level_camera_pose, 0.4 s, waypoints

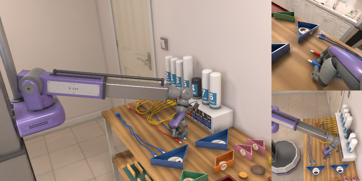R 156 771 1167, 22 96 -19, -86 10 -50, 0, tips 18 36 104, 19 58 103, 7 33 79, -8 30 72, -16 30 62. Base. Camera 767, -4 38 92, 99 11 0
R539693542522596481414510450000t500500500i500500500m500500500r500500500l500500500 B500500500

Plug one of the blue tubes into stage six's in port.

R539691542t503524482i505479482m500498494r500498494l500501496
